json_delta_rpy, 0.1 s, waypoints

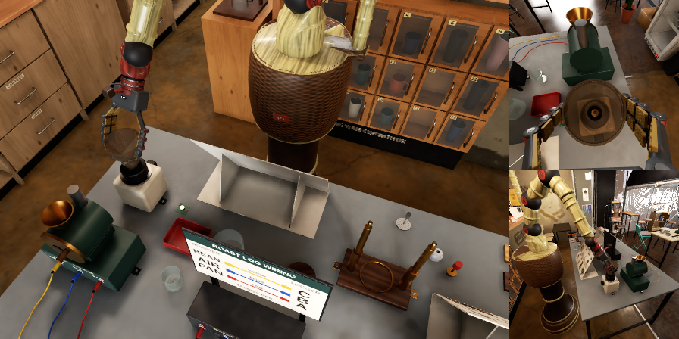R 596 -360 261, 56 -7 -82, -14 -99 -1, 108. Camera 1122 297 1062, -57 -25 -78, -38 92 -2

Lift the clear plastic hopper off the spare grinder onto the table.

{"arm": {"position": {"x": -35.6, "y": -14.7, "z": 24.6}, "rotation": {"roll": 0.0, "pitch": -0.1, "yaw": 0.0}, "grip": 0.78}}
